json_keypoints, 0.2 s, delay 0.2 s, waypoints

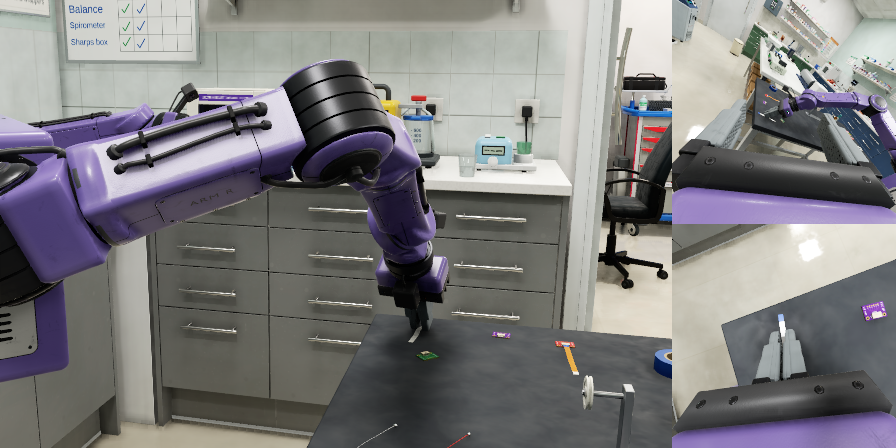R 653 -85 18, 45 31 -84, 57 -82 0, 7. L 500 263 266, 53 -85 -7, -76 -51 40, 94. Camera 1 -872 380, 52 83 -21, 85 -53 1
{"right": {"points": [599.1, -122.4, 118.3, 645.2, -74.1, 17.7, 660.5, -96.0, 17.7]}, "left": {"points": [436.7, 365.1, 274.1, 456.4, 234.5, 288.8, 543.3, 292.3, 242.7]}}

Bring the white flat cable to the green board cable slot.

{"right": {"points": [596.8, -119.9, 128.2, 644.9, -73.5, 27.5, 659.6, -96.9, 27.6]}, "left": {"points": [436.6, 364.9, 274.2, 456.4, 234.3, 289.0, 543.2, 292.1, 242.8]}}
